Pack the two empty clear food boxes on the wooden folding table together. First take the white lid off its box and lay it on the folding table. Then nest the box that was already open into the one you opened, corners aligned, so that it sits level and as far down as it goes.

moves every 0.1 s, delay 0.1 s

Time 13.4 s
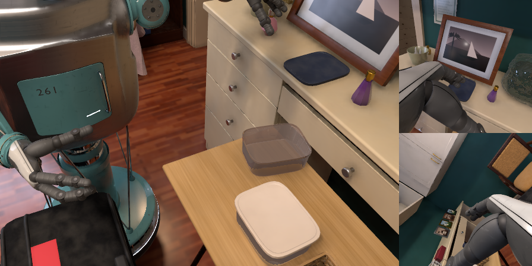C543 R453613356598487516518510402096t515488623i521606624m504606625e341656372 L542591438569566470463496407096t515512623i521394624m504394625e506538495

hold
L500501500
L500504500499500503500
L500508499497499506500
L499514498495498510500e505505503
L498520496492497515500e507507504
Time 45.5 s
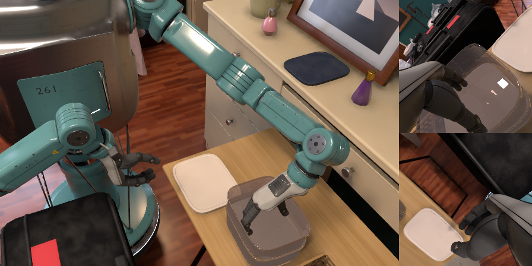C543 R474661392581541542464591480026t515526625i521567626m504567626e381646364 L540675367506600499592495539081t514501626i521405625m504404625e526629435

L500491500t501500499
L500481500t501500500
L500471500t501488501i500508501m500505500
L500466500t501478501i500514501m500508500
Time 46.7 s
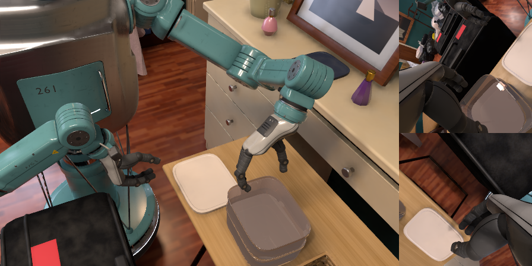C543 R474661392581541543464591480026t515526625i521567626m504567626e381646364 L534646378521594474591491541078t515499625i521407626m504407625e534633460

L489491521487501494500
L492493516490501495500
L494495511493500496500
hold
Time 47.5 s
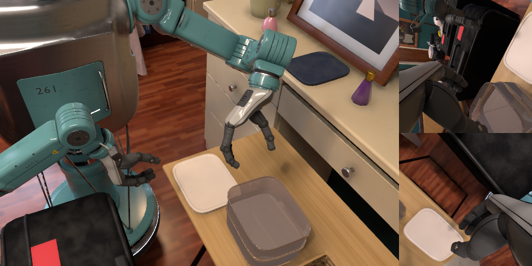C543 R474661392581541542464591480026t515526625i521567626m504567626e381646364 L530642386530584455590491543078t515499625i521407626m504407625e534636474

hold
hold
hold
hold
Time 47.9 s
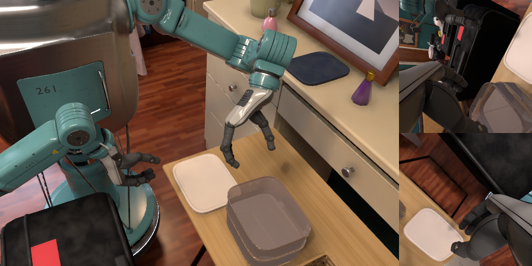C543 R474661392581541542464591480026t515526625i521567626m504567626e381646364 L530642386530584456590491543078t515499625i521407626m504407625e534635474

hold
hold
hold
hold
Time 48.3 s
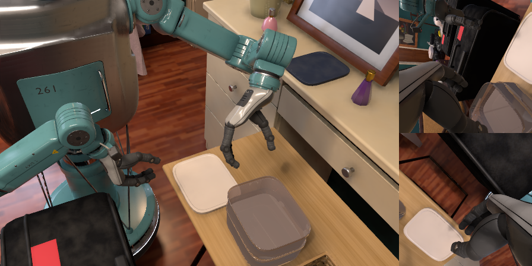C543 R474661392581541542464591480026t515526625i521567626m504567626e381646364 L530642386530584456590491543078t515499625i521407626m504407625e534635474

done
